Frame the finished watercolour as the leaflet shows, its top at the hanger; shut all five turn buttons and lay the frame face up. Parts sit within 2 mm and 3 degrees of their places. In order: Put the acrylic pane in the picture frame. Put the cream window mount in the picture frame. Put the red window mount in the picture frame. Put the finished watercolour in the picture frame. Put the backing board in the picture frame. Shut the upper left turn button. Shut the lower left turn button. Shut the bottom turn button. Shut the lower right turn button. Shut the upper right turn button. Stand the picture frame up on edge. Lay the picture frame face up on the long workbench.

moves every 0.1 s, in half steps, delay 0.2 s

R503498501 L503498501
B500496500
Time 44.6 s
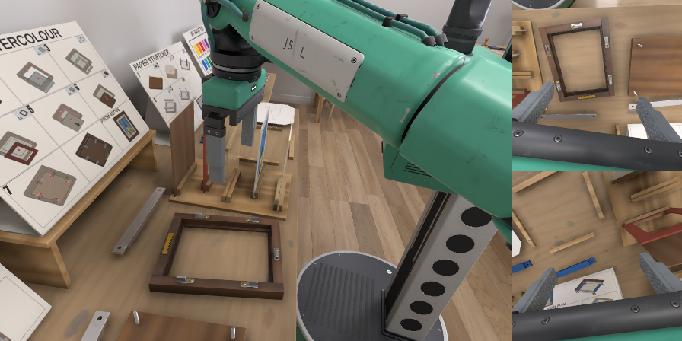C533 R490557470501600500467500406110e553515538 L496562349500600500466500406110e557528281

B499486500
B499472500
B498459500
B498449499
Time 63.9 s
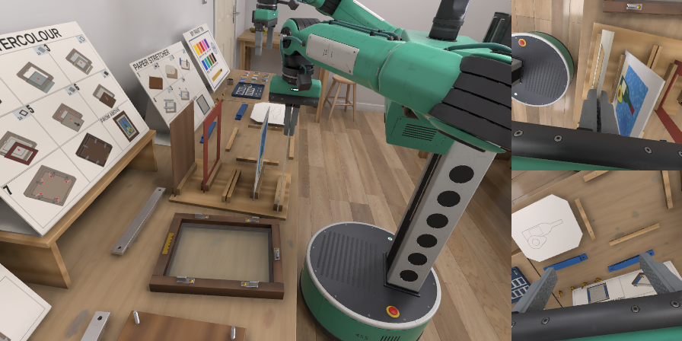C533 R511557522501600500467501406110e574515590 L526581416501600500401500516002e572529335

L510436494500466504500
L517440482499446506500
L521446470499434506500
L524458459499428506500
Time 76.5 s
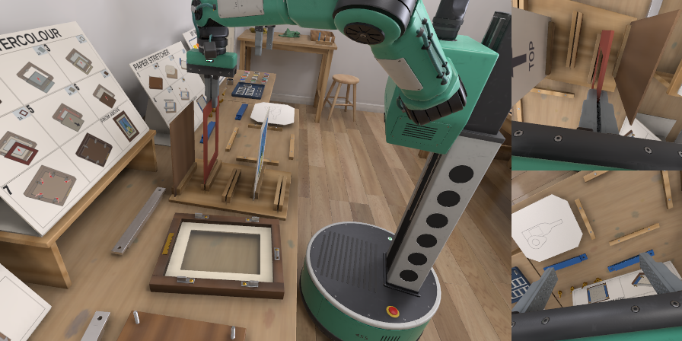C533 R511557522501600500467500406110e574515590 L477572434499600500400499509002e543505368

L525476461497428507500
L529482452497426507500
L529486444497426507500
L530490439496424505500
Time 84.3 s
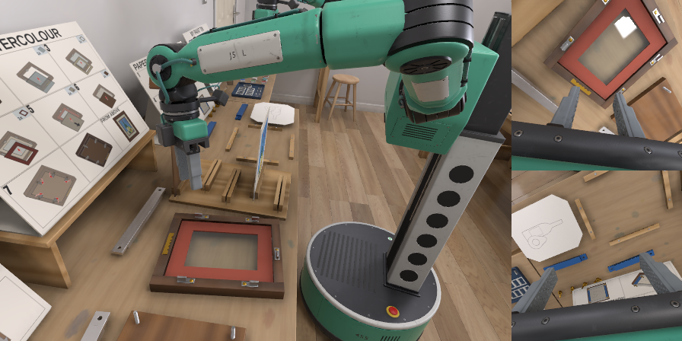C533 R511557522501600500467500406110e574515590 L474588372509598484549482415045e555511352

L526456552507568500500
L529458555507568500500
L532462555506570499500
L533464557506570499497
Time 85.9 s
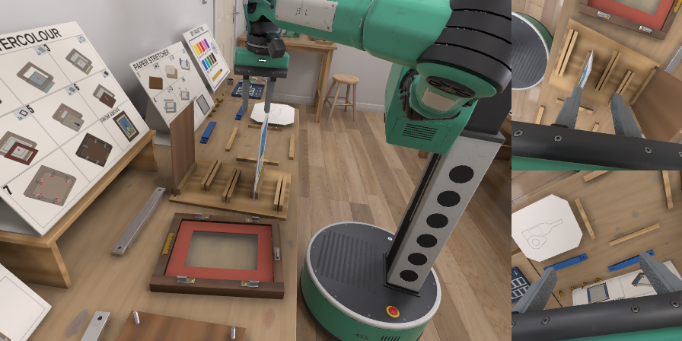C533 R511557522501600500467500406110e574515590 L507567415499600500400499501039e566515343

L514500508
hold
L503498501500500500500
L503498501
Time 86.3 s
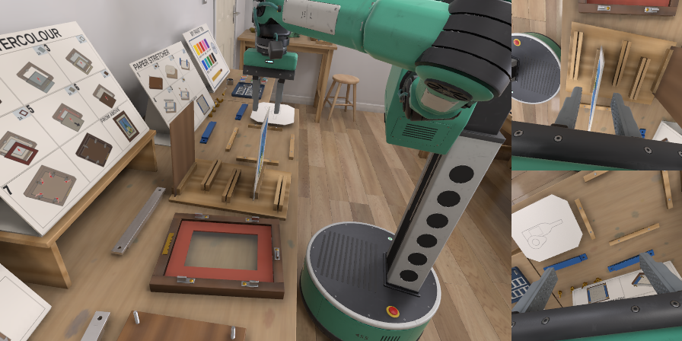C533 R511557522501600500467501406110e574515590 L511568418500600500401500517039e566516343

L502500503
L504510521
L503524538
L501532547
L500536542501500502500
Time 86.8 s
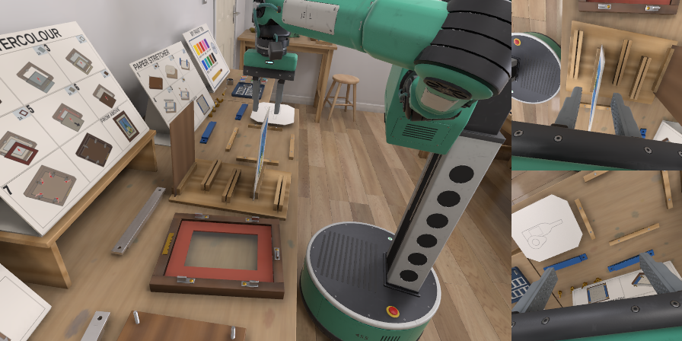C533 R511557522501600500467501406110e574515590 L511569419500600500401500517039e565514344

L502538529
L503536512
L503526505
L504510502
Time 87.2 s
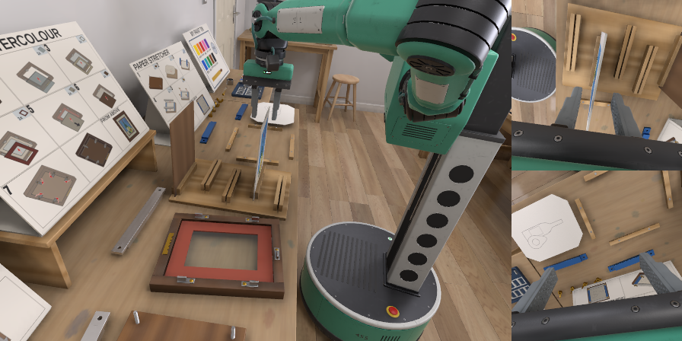C533 R511557522501600500467500406110e574515590 L511578428500600500401500517039e560511349

L504502502
hold
hold
L502498499500500500461
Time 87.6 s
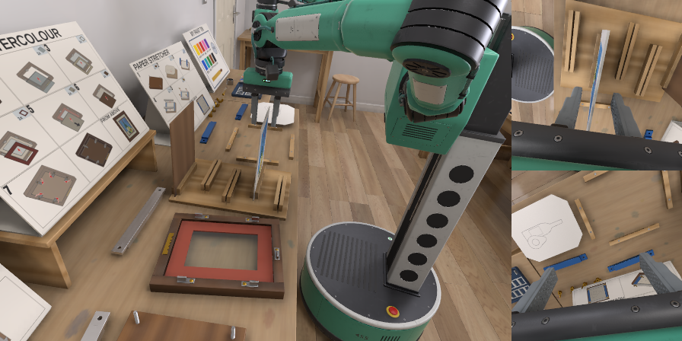C533 R511557522501600500467501406110e574515590 L511581428500600500401500517039e559511349

hold
hold
hold
hold
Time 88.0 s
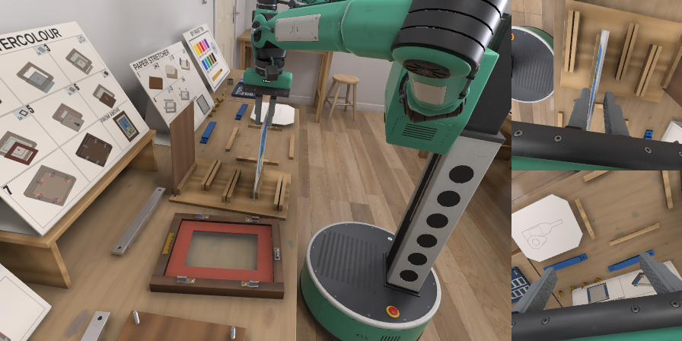C533 R511557522501600500467501406110e574515590 L511581428500600500401500517008e559511349

hold
L504474502
L504452502500498500500
L503446501501484502500
L502454499499466503500
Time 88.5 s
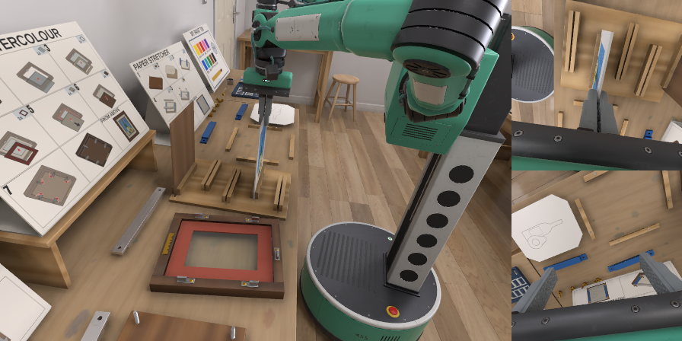C533 R511557522501600500467501406110e574515590 L511579428500600500401500517002e560511349

L497464492499446506500
L495470484499434506500
L494476475499428506500
L494482468497428507500e518490496
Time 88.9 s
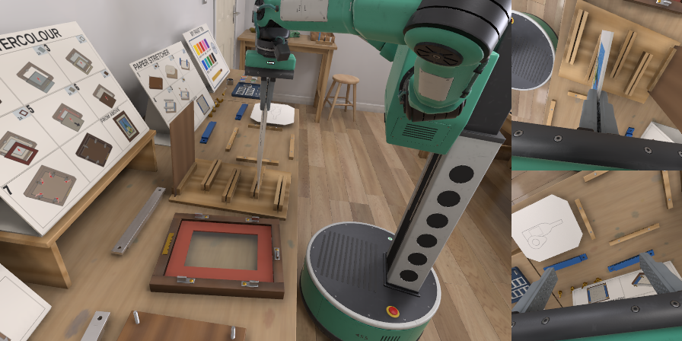C533 R511557522501600500467500406110e574515590 L510570427498600500400498494002e563506350

L492486460497426507500e517494494
L490488454496426505500e518492496
L489490448493428504500
L488494444493428504500
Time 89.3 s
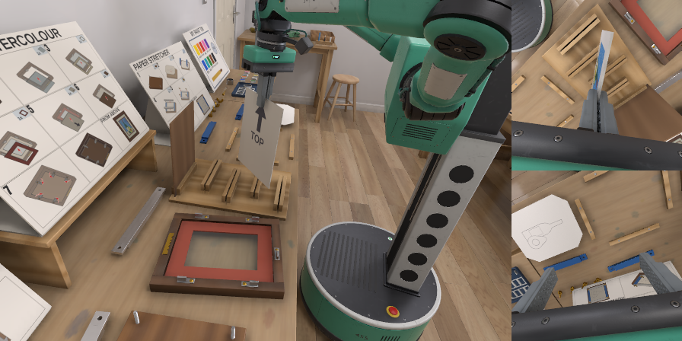C533 R511557522501600500467500406110e574515590 L508566419494600496423493437002e569504348

L490498438493426504500
L489500434492424503500
L489502434494426501500
L487504430494426501500
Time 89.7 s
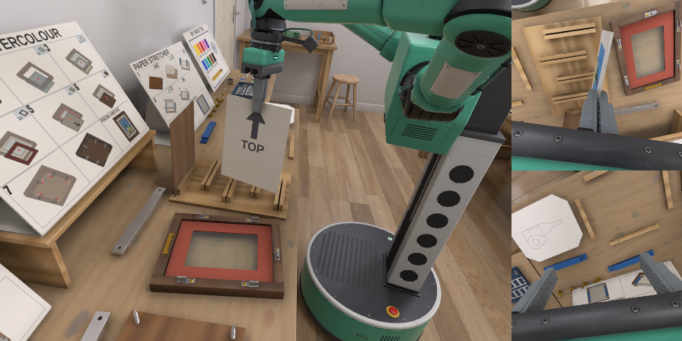C533 R511557522501600500467500406110e574515590 L505565408495599489461488409002e572503347

L487506430491428501500
L488508432490428499500
L489510434492426498500
L491512433493428497500
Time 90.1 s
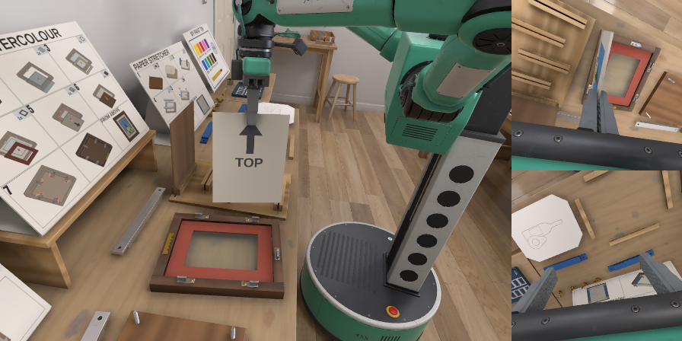C533 R511557522501600500467501406110e574515590 L502566393502599484514484402002e575501347

L492514434493428497500
L493516439493428497500
L493514448495434496500e482494513
L492512458495442496500
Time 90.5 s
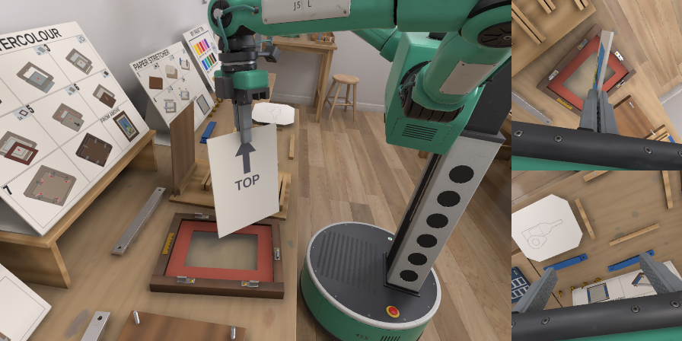C533 R511557522501600500467500406110e574515590 L499570379514598484562479425002e574500348

L495508470496456498500
L500506481497472499500
L502502492500486500500
hold
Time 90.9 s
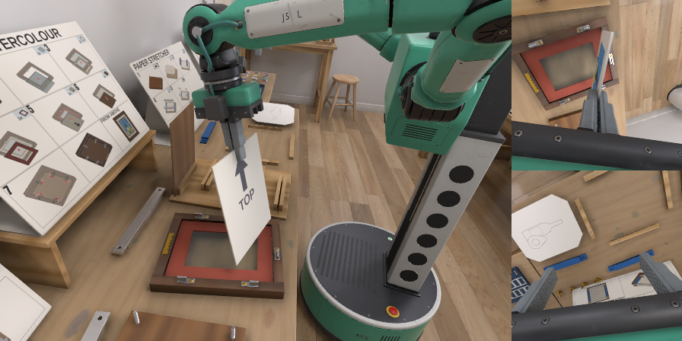C533 R511557522501600500467500406110e574516590 L496573369523597489587474458002e572499350

hold
hold
L507512500498496501500
L513528499498492501500
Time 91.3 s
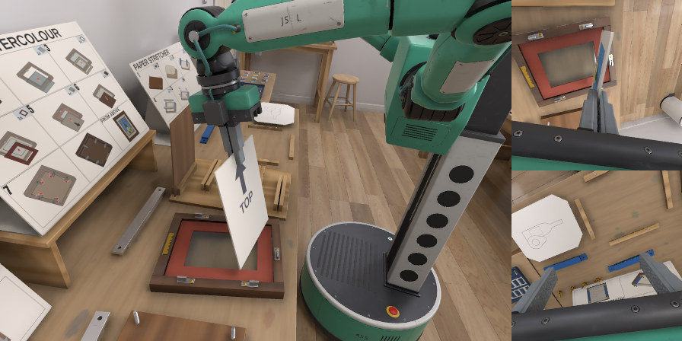C533 R511557522501600500467501406110e574516590 L496573368524597491590474464002e572500349

L515530498500490500500
L514522496500488500500
L516508495500482500500
L519500493500478500500
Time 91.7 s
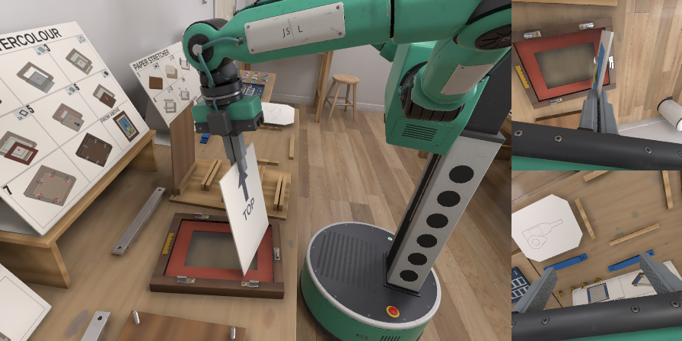C533 R511557522501600500467501406110e574516590 L498578367524597491591474469002e572501348

L520496490500476500500
L520498490500474500500
L520498490499474498500
L521498492499478498500
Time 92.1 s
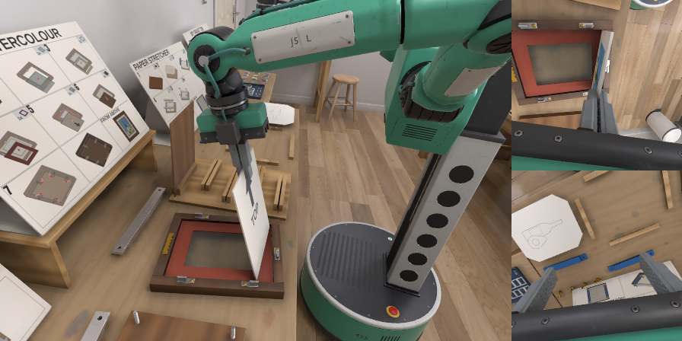C533 R511557522501600500467500406110e574516590 L501580365525597495595474483002e575502346

L518498496500486500500
L514498500500494500540
L508498502500500500540
L503498501500500500540
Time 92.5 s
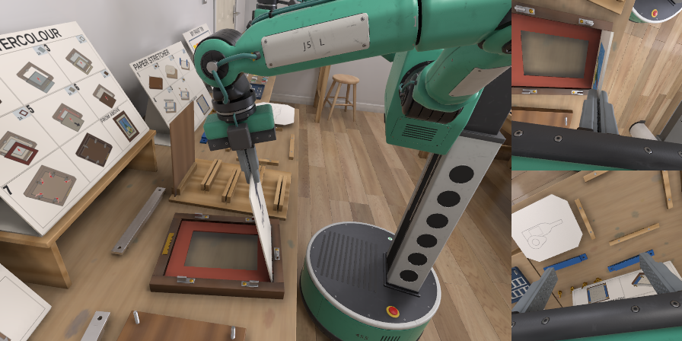C533 R511557522501600500467500406110e574516590 L505580363526597499597474499003e579501345

L503498501500500500529
hold
hold
L498498501e489498505
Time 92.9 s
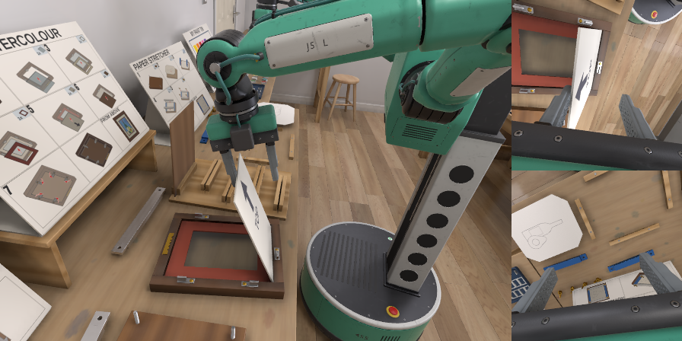C533 R511557522501600500467501406110e574516590 L505580363526597499596474499064e579501345

L477510500e468506508
L452522499e445518510
L438540499e430530515
L432550500e423534520
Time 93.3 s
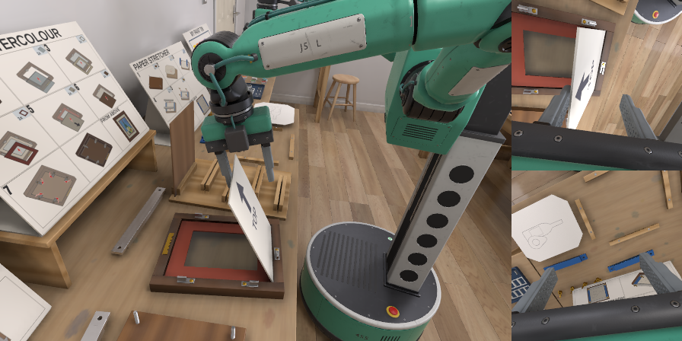C533 R511557522501600500467500406110e574515590 L502582363526597499596474498064e576501346

L432562500e420540524
L436570500e423540527
L446574500
L455576500499500503500
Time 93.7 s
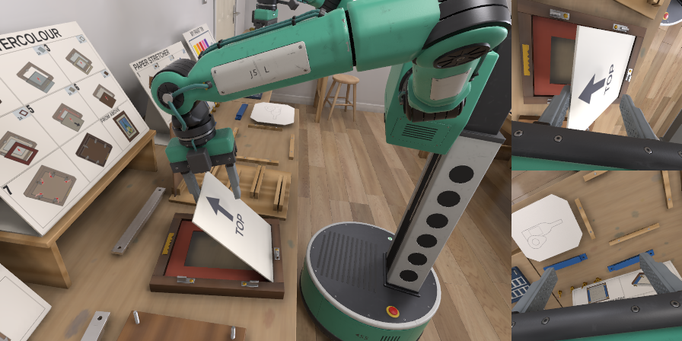C533 R511557522501600500467501406110e574515590 L486594363527596499596473498064e561508350

L467572499
L477566500
L484554501
L489544502
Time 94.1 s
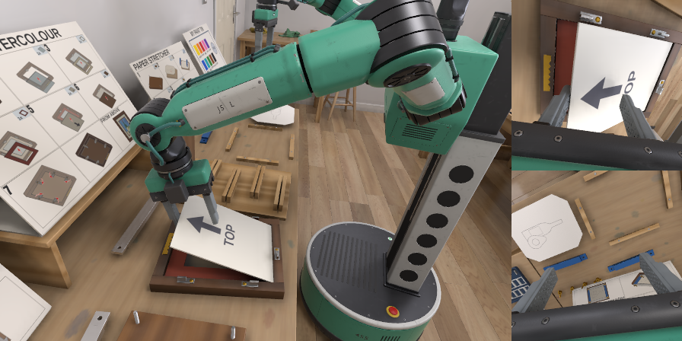C533 R511557522501600500467501406110e574515590 L476612363527596500596473498064e546518356

L494530501
L496516500
L494508501
L494504501
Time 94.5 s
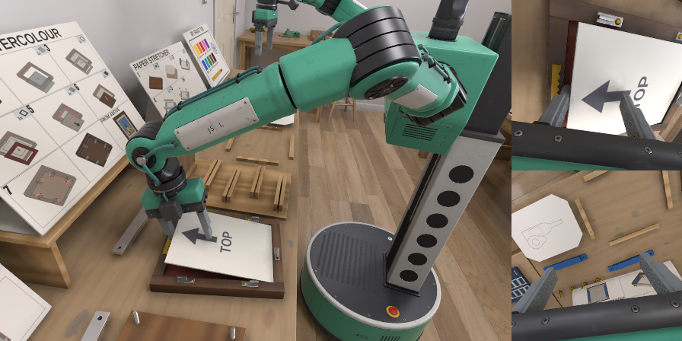C533 R511557522501600500467501406110e574515590 L474619364526597500596474498064e543522357

L492500503
L492498503
hold
L502496499
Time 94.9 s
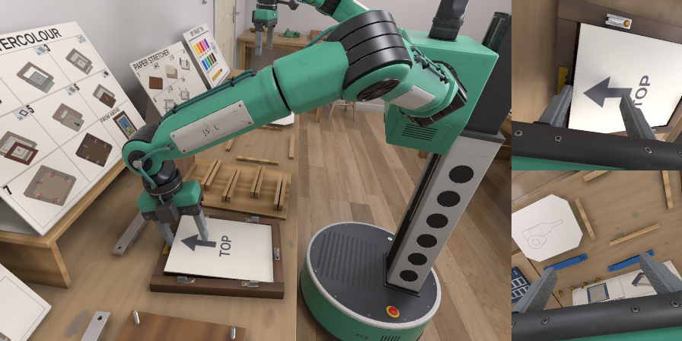C533 R511557522501600500467501406110e574515590 L472620364526597500597474498064e541523359

hold
hold
L503470501
L501444502500502500497
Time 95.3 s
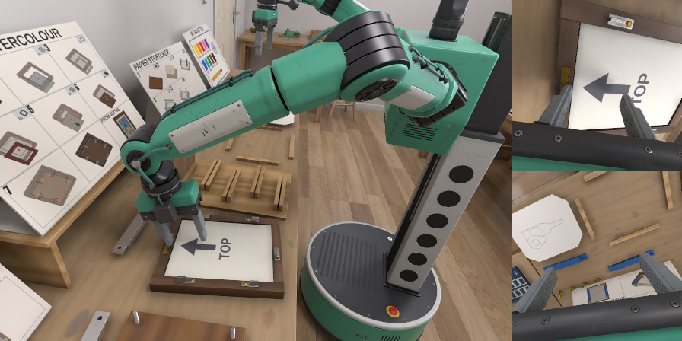C533 R511557522501600500467501406110e574515590 L471620364526597500597474498064e540523359

L501428502499518503500e510468505
L502432503499536503497
L499438506500554504500
L498448508502564503496
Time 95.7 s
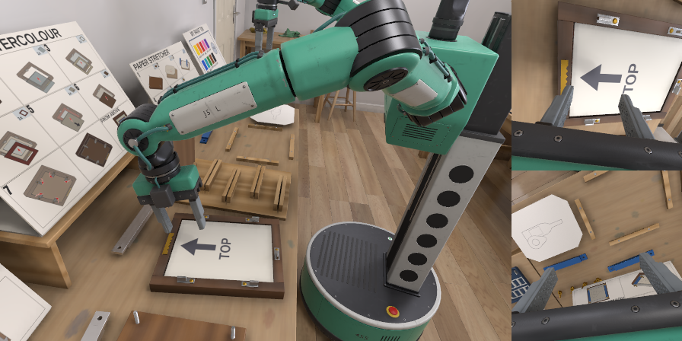C533 R511557522501600500467500406110e574515590 L471608364524597496596476486058e544517359

L497452514502568503500
L495452519502570503496
L493452526502570503500
L492452529505570504496
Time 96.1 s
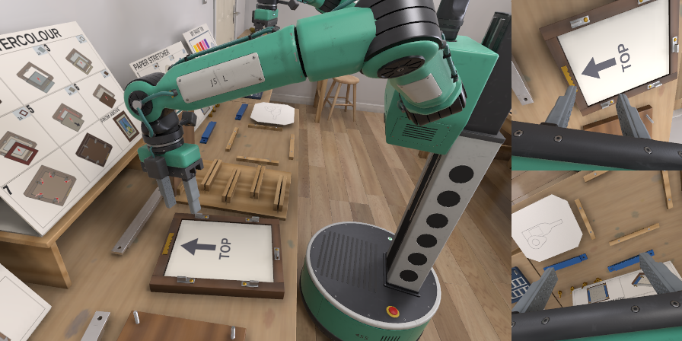C533 R511557522501600500467501406110e574515590 L470599366518598488582479446049e547514357

L492452533505570504500
L492452536506570501496
L490454541506570501500
L490454544506570501500
